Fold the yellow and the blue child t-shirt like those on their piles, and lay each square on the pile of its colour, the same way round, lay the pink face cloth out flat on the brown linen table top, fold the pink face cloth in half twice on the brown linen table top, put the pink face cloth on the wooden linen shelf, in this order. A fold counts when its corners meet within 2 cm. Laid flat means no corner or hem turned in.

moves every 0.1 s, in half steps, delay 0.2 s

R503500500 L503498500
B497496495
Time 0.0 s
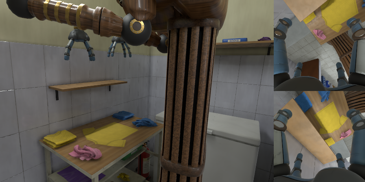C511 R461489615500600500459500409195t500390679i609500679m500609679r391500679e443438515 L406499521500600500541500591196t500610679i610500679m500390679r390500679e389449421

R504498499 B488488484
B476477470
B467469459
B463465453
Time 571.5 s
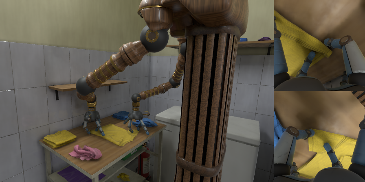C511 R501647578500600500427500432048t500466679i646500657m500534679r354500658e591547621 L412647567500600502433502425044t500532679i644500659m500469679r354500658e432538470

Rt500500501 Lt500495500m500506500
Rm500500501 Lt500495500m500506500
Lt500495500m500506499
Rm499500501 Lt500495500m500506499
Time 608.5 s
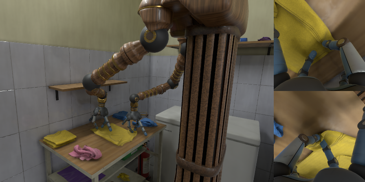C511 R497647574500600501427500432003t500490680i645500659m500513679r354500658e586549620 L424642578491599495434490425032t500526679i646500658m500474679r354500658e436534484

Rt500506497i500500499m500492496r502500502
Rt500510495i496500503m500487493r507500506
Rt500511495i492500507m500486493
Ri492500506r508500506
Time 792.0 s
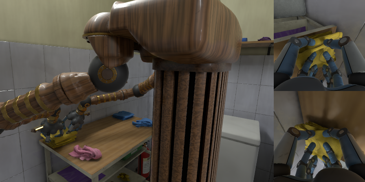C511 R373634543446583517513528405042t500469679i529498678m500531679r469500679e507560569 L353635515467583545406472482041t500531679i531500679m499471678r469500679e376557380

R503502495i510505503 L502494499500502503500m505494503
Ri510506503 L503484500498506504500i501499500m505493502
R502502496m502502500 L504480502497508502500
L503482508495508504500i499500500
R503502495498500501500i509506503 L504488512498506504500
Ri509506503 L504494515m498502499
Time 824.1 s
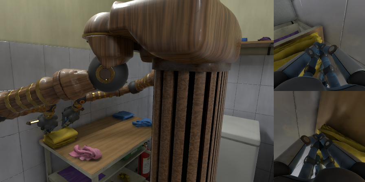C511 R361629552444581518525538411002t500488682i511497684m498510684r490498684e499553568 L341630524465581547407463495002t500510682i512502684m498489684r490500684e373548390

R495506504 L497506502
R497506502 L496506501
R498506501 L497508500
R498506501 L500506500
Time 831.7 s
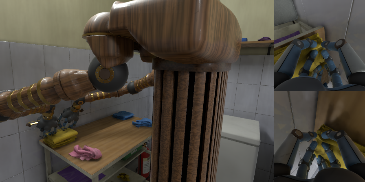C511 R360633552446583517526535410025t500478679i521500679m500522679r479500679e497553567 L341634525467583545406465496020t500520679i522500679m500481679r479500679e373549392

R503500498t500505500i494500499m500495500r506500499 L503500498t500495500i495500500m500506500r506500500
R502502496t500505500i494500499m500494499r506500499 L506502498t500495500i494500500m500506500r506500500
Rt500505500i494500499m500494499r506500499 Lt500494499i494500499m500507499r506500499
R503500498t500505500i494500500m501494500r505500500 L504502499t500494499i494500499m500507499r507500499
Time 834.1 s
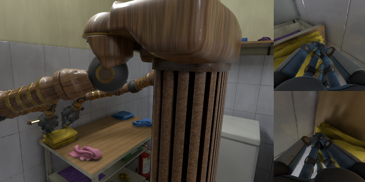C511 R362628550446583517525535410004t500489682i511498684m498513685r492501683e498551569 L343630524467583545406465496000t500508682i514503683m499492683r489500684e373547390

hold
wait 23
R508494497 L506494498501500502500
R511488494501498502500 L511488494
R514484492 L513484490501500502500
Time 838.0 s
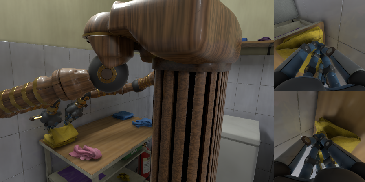C511 R370619544443580519525539411004t500489682i511498684m498513685r492501683e505550573 L351619517463580548408461495000t500508682i514503683m499492683r489500684e372546381

hold
hold
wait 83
R498500504 L498500501
R493502508501500502500 L494502505
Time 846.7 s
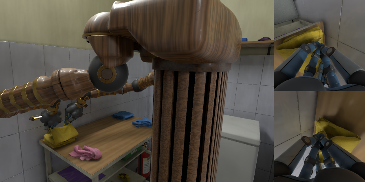C511 R370619544443580519525539411004t500489682i511498684m498513685r492501683e505550573 L351619517463580548408461495000t500508682i514503683m499492683r489500684e372546381

R491502507 L491504507
R489504509 L487506510501500502500
R487506510 L487506510
R487508510501500502500 L487506510
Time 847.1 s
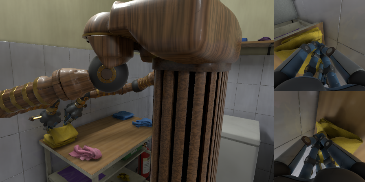C511 R368620546443580520525540411004t500489682i511498684m498513685r492501683e504550572 L349621519463579548408460494000t500508682i514503683m499492683r489500684e372546382

R487508510 L486508508e501500517
R489508511 L486510508e501500517
R487510510501500502500 L486510508501500502500e502504516
R487512510 L489510509
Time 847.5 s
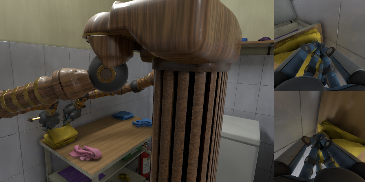C511 R365622549442579520524540412004t500489682i511498684m498513685r492501683e502551571 L345623521463579548408460494000t500508682i514503683m499492683r489500684e372546385

R487512510 L487512510
R486512511 L487514510500500500500
R487514510499500498500 L486514508499500498500
R487516510 L488516507498500497500
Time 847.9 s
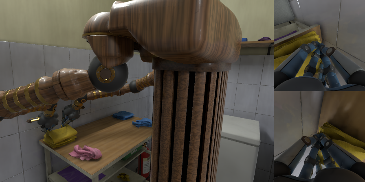C511 R361625551442579520524541412004t500489682i511498684m498513685r492501683e500552569 L342626524463579549408460495000t500508682i514503683m499492683r489500684e372548388

R491514507499500498500 L492516506
R495514504 L497516502499500498500
R500514503499502498500 L500514500
R502516499 L502514499
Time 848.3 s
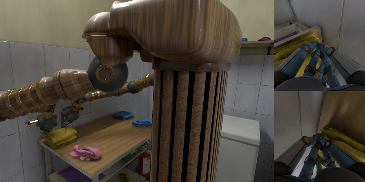C511 R358629553443580519525539411004t500489682i511498684m498513685r492501683e497552568 L340630525464580547408462495000t500508682i514503683m499492683r489500684e373548390

R502514499500500500500 L502514499
R502510499 L502512499
R502504499
hold
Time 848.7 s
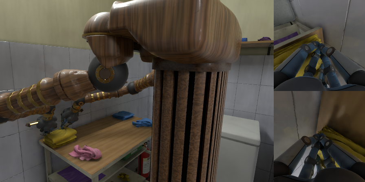C511 R358633553444581519525538411004t500489682i511498684m498513685r492501683e497554566 L339634525464581547408462495000t500508682i514503683m499492683r489500684e374550391

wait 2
R502500499t500514492i478502489m502478489r518499491 Lt500487493i481497489m501518491r521500490
R503500500498500501500t500502496i491502494m502490494r506499496 Lt500498497i493497493m501506496r509500495
Rt500490497i508502496m502507495r492499497 Lt500512497i507497495m501489497r492500496
Rt500490496i516502495m503515497r487500495 Lt500515496i516496499m501481497r485499495
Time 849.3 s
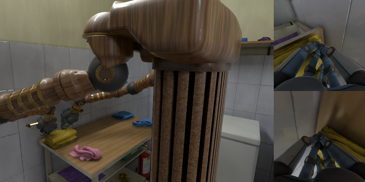C511 R358633553444581519525538411004t500489682i511498684m498513685r492501683e497554566 L339634525464581547408462495000t500508682i514503683m499492683r488501684e374550391

Rt500487499i519502497m503514494r481501497 Lt500515498i514496498m500479495r484499498
Rt500491500i516501497m502516496r485501499 Lt500510499i510498499m500480496r488499498
Ri506500499m501512496 L503498498i502500499m500491499r495500499
Ri500500499m501510498
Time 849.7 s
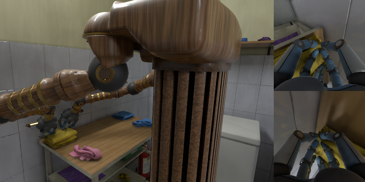C511 R358633553444580519524538411027t500477679i525500679m500523679r479500678e497554567 L339634525464581547408462495028t500524679i527500680m500477678r476500680e374550391

Ri498500501m501506500
Rm501503502 L502496499i499500500m500500502
R503490498m500500502 L503490498
R506482495m500498502e492486503 L506482498
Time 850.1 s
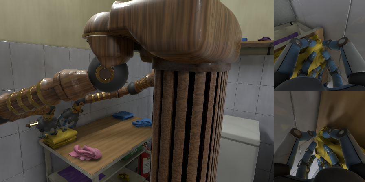C511 R358633553444580519524538411040t500473679i527500679m500533676r474500679e497554567 L340634525464581547408462495036t500527679i527500679m500472678r474500679e374550391

R508476494m500497502e494482505 L509476495m500501500
R509472495m500495501e499486506 L509472493m500502500
R511472494499502498500m500495501e500492503 L509472493500498497500
R515474493497504500500e504494505 L513474490501496494500
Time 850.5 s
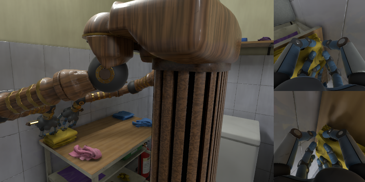C511 R359629553444580519524538411039t500473679i527500679m501532679r473500679e498551568 L340630524464580547408462495036t500527679i527500679m500471679r473500679e373548389

R517474492494504499500e507496505 L512476486502494496500
R521476494494506499500e509498505 L512474483502494496500
R525478493494506499500e513498507 L513476477501494494500
R530478496494506499500e517498509 L513476474501494494500
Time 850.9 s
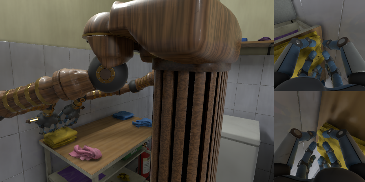C511 R363624551445581518522535409034t500473679i527500679m501527679r473500679e501550570 L343625522465581547407465492034t500527679i527500679m500473679r473500679e372547386

R533480497494506499500e517500509 L515480473501494494500
R533482497494506499500e520500509 L512482470501494494500
R533486497496506501500e520500509 L512486470502494496500
R533490497496506501500e521504507 L510488471502494496500
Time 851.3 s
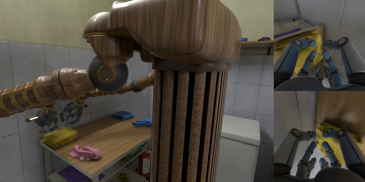C511 R369620550446582518518532407034t500473679i527500679m501527679r473500679e506550573 L345620516466582546406469487034t500527679i527500679m500473679r473500679e371546380

R530494496496506498500 L510492474502496496500
R526494497496504498500 L508492478500496497500
R514496499 L507496487
hold
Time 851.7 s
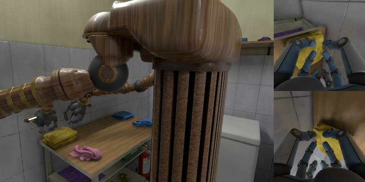C511 R376618550446582517513529405034t500473679i527500679m501527679r473500679e512551575 L347618510466582546406471482034t500527679i527500679m500473679r473500679e372546374

hold
hold
R525494506499500498500 L509494495498500497500
R548490516499502496500 L519492492495498497500
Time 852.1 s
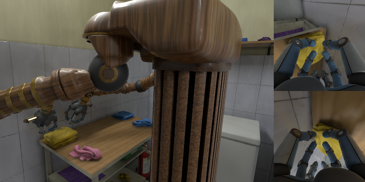C511 R376618550447583517513528405034t500473679i527500679m501527679r473500679e512551575 L348618509467583546406472482034t500527679i527500679m500473679r473500679e372546374

R564488523498502494500 L529490492495498497500
R571488525497502492500 L534490491493498495500
R579486529497502490500 L534488491492498493500e494482515
R586486531497502490500 L535488490491498495500
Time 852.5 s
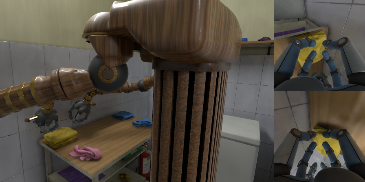C511 R387616554449585516513526404034t500473679i527500679m501527679r473500679e522549579 L352616508468585542405474482034t500527679i527500679m500473679r473500679e371544374

R589486532496502488500e565476520 L538488490489498493500
R592484532496502488500e563470519 L540488489491498492500
R590484533496502488500 L538488487492498493500
R588486530496502488500 L536488487491498495500
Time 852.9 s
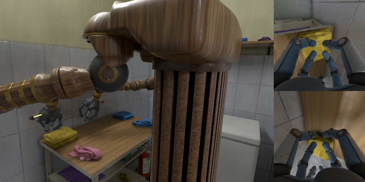C511 R406613561456588515513523404034t500473679i527500679m501527679r473500679e538544584 L360614505472589536404477482034t500527679i527500679m500473679r473500679e370541377

R581486528497502490500 L533488490491498495500
R575486527497502490500 L531490491492498493500
R564488523497502490500 L528492490492498493500
R552490517498500491500 L522494493493500495500
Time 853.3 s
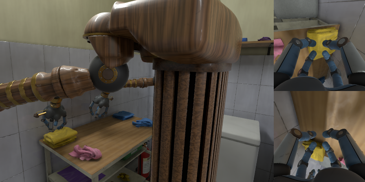C511 R425610568463592514513520403034t500473679i527500679m501527679r473500679e553540585 L368612503475592530404480481034t500527679i527500679m500473679r473500679e370539379

R529494508499500496500 L511496494
L503498495
hold
L500500497
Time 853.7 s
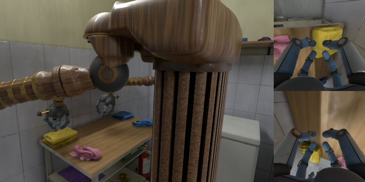C511 R434609571466593513513518403034t500473679i527500679m501527679r473500679e559538586 L371611502478594527403482482034t500527679i527500679m500473679r473500679e369538380

hold
hold
Lt500504502i506500502m500496501r494500502
Lt500524507i533500508m500476506r467500508
Lt500549508i578500502m500446507r422500502
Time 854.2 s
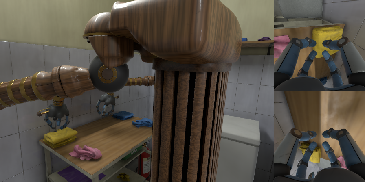C511 R434609571467593513513518403034t500473679i527500679m501527679r473500679e559538586 L371611502478594527403482482034t500527679i527500679m500473679r473500679e369538380

Lt500568501i598500486m500432501r402500486
Lt500558494i587500471m500439494r412500471
Lt500536492
Lt500516495
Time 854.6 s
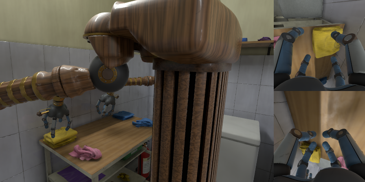C511 R434609571467593513513518403034t500473679i527500679m501527679r473500679e559538586 L371611502478594527403482482149t500585686i610500680m500417686r391500680e369538380

Li509500493
Lt500502499m500498499
Rt500497501i505500502m499503501r495500502 Li501500499r499500499
Rt500479506i525500507m499521506r475500507 Lt500499500r499500499
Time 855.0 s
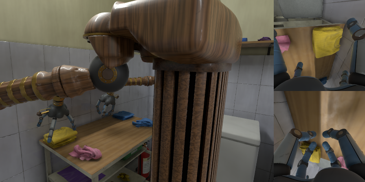C511 R434609571467593513513518403034t500473679i527500679m501527679r473500679e559538586 L371611502478594527403482482196t500611679i646500657m500391679r355500658e369538380

Rt500449507i570500505m500550507r430500505
Rt500438503i593500491m500564503r407500491
Rt500445496i587500477m500563494r413500477
Rt500463493i553500476m500541492
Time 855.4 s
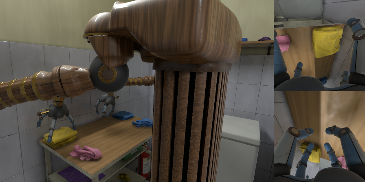C511 R434609571467593513513518403099t500439687i569500688m500558687r432500688e559538586 L371611502478594527403482482196t500610679i645500658m500390679r354500658e369538380

Rt500479494i524500485r476500485
Rt500489496i512500490r486500489
Ri509500492r490500492
R507496499t500512500m500496500 L507498502t500495500m500504500
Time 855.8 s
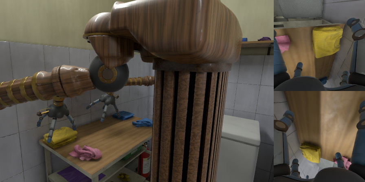C511 R434609571467593513513518403195t500391680i638500664m500609680r362500664e559538586 L371611502478594527403482482196t500610679i646500657m500390679r354500657e369538380

R522494503498500497500t500517500i504500497m500490499 L521500517499500498500t500490500m500510500
R539490507496500495500t500514500m500489500 L538502531496500495500t500488500m500511500
R550486512496500495500t500507499m500490499 L548504541495500494500t500490500m500511500e505500565
R556486512495500494500t500504500m500489500 L556504548495500494500t500493500m500511500e507500571
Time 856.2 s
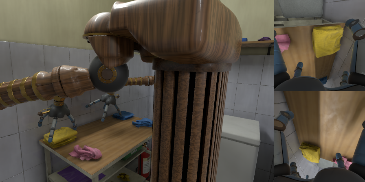C511 R437608572468594512513517402179t500403679i647500657m500602679r354500657e563536586 L374612504479594526403483482185t500602679i646500657m500398679r354500657e370539385

R561484513495500491500t500504500m500489500 L561502551495500494500t500495500m500511500e511504575
R566484512494498489500t500505500m500488500 L565504553495500494500t500495500m500511500e516508582
R568482512493500491500t500506500m500489500e546472494 L567504556494500492500t500494500m500511500e520508584
R570482514493500491500t500507500m500489500 L569506558495500491500t500493500m500511500e524508585
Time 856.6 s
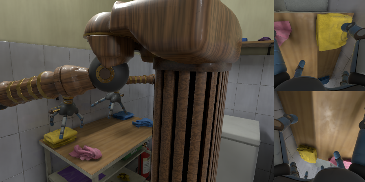C511 R450605575473596509514513402160t500409679i646500658m500589679r354500657e573532585 L387613516484596522402488482162t500593679i646500657m500411679r354500657e372539402

R571482515494500489500t500507500m500488500 L570504559495500491500t500492500m500511500e527506583
R570482514495500491500t500508500m500488500 L569504558495500491500t500492500m500511500e532506582
R567482513494498492500t500508500m500488500 L566504555495502494500t500492500m500511500
R564484513493498491500t500508500m500488500 L562506553495502494500t500492500m500512500
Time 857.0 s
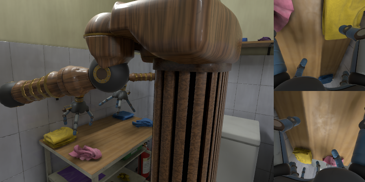C511 R465602579480598504515508401138t500417679i646500658m500575679r354500657e586526582 L402614529490598517402493483140t500584679i646500657m500424679r354500657e378540420

R560484511494500492500t500508500m500488500 L557504549497500492500t500492500m500512500
R553486509497500492500t500508500m500488500 L552504543498500494500t500492500m500512500
R546488507497500492500t500510500m500488500 L546502535498500494500t500491500m500513500
R533490507496500495500t500512500m500488500 L533500525t500489500m500513500e523498538
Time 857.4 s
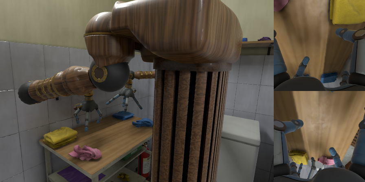C511 R480599582485599500516502401114t500427679i646500658m500561679r354500657e595523579 L416616541496599513401498483117t500574679i646500657m500438679r354500657e385542434

R517494502498500497500t500512500m500487500 L516500510t500488500m500513500
Rt500512500m500487500 Lt500488500m500513500
Rt500512500m500487500 Lt500487500m500513500
Rt500512500m500494500 Lt500487499m500506499
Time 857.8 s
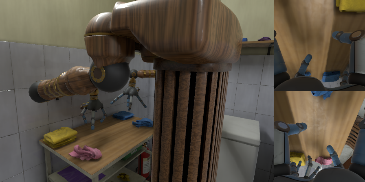C511 R486598583488599498516500401086t500441679i646500658m500547679r354500657e598522577 L422616546497599512401500483089t500560679i646500657m500453679r354500657e388541439

Rt500512500m500494500 Lt500487499m500507499
Rt500512500 Lt500487500
Rt500501499m500497499 Lt500488500
Rt500503498i498500502m500492497r503500503 Lt500499500i499500501m500505499r501500501
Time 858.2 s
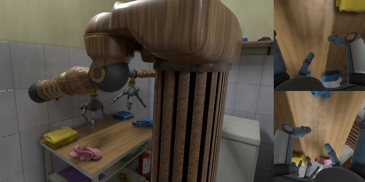C511 R485598583488599498516500401061t500456679i646500658m500537679r354500657e598521578 L422617546498599512401500483062t500544679i646500657m500463679r354500657e388541439

Rt500504500i500501500m500499500r500500501 Lt500500499i501500500m500500501r500499500
Rt500503501i500500499 Lt500499500m500501500r500499500 B500498500
Rt500502501i501500499 Lt500493498i498500502m500504498r502500502 B499493500
Rm500499500 Lt500491498i493500506m500509496r508501506 B497486500
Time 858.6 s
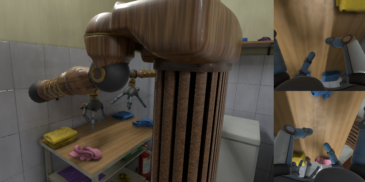C511 R486598583488599498516500401051t500462678i645500658m500532678r354500658e598521578 L422617546498599512401500483054t500539678i646500657m500466679r354500658e388541439

Rt500504498i501500499m500494497r501500500 Lt500499501i499500500m500499501r500501500 B495479500
Rt500503500i503500497m500501500r499500499 Lt500502501i501500499m500499501 B494473500
Rr497500497 Lt500503502i504500497m500494503 B493466501
Ri504500496r497500497 B493461501
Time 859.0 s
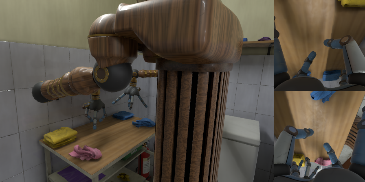C511 R491598588488599498516500401047t500464678i643500660m500531678r357500660e605522583 L427617551498599513401500483043t500533678i642500660m500470677r358500661e395541445

Rr496500496 Lm500497501 B492457500
Ri504500496r496500496 B490453500
Ri503500497r497500497 B489449500
B489447500
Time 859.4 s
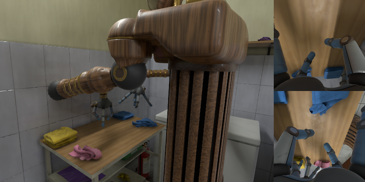C511 R504598600488599498516500401050t500465679i643500660m500535679r358500661e619522597 L440617563498599512401500483050t500535679i646500658m500466679r355500658e409541458

B489445500
Ri503500497r497500497 B489444500
Rr497500497 B489445500
B489446501
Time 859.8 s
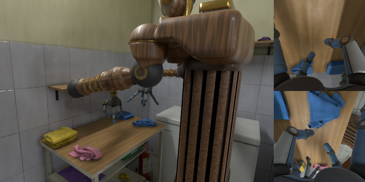C511 R522598617488599498516500401050t500465679i642500661m500535679r359500662e637521613 L458616579498599512401500483050t500535679i646500658m500465679r355500658e427541474

Ri503500497r497500497 B490448501
Rr497500497 B490451500
Ri503500497r497500497 B491455500
Ri503500497 B492459500
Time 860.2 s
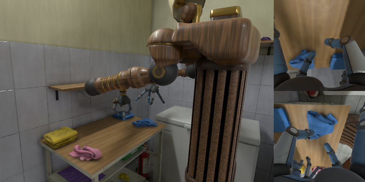C511 R539598633488599498517500401050t500465679i641500662m500535679r361500664e654521629 L475616596498599512401500483050t500535679i646500658m500465679r355500658e444541490

Ri506500495r495500496 B493464500
Rr494500495 B494470500
B495476500
Rr495500496 B496482500
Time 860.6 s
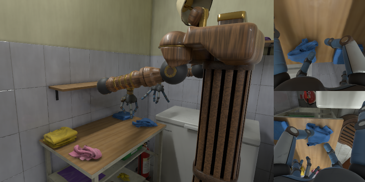C511 R552598645488599498517500401050t500465679i641500662m500535679r362500665e666521641 L489617608497599512401500483050t500535679i646500658m500465679r355500658e456541501

Rr495500496 B498489500
Rr495500496
Rr496500497
hold
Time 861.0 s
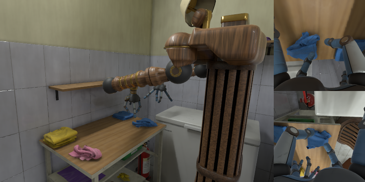C511 R558598650488599498517500401050t500465679i646500658m500535679r357500660e670521644 L494616612497599512401500483050t500535679i646500658m500465679r355500658e460541505

hold
hold
hold
hold
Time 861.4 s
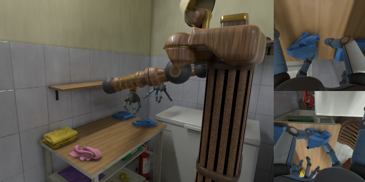C511 R557598649488599498517500401050t500465679i646500658m500535679r355500658e670521644 L493617612498599512401500483050t500535679i646500658m500465679r355500658e460541505

hold
L500498497
L508500504499506496500
L517502512497514492500
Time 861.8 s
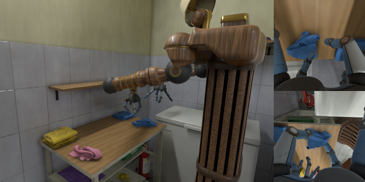C511 R557598650488599498516500401050t500465679i646500658m500535679r355500658e670521644 L493616612498599512401500483050t500535679i646500658m500465679r355500658e460541505

L521508517494518489500
L523512520493520488500
L523518520494524487500
L524524517494526487500
